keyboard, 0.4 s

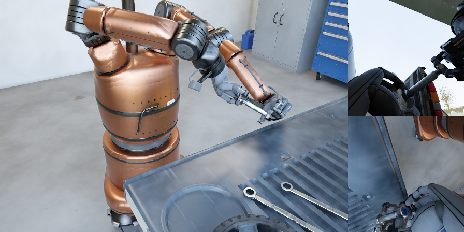R 178 345 634, 84 42 -34, -7 70 71, 17, tips 14 19 90, 14 60 92, 5 36 61, -8 34 54. L 228 372 600, -59 10 -80, -37 85 38, 7, tips 15 -25 90, 15 -52 91, 5 -38 52, -8 -36 47. Camera 1326, 0 52 85, 100 1 0

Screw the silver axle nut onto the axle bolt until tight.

R> a10 r4 w5 k15 q7 j6 x1 middle 0 1 1 L> x7
